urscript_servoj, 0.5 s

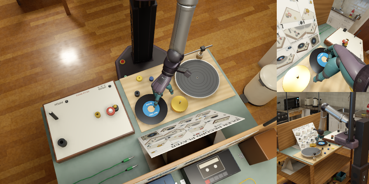R joints -14 66 -14 94 66 -22 10, 637 -52 110, 32 10 -94, 47 -88 7, 72, tips 15 -12 123, 15 106 124, 6 44 75, -10 40 66, -21 39 60. Torso joints 908. Base. Camera 1055 -263 1161, -42 8 -91, 20 98 0
servoj([-0.2379, 1.1590, -0.2483, 1.6353, 1.1450, -0.3894, 0.1720])
rq_move(65)
set_thumb([0.015, -0.012, 0.123])
set_index([0.015, 0.106, 0.124])
set_middle([0.006, 0.044, 0.075])
set_ring([-0.010, 0.040, 0.066])
set_little([-0.021, 0.039, 0.060])
set_torso([0.908])
set_base([0.000, 0.000, 0.0000])

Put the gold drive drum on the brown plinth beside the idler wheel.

servoj([-0.2881, 1.1958, -0.1125, 1.6219, 1.1824, -0.5617, 0.4121])
set_middle([0.006, 0.044, 0.074])
set_ring([-0.010, 0.041, 0.066])
set_little([-0.021, 0.040, 0.059])
set_base([0.000, 0.000, -0.0001])
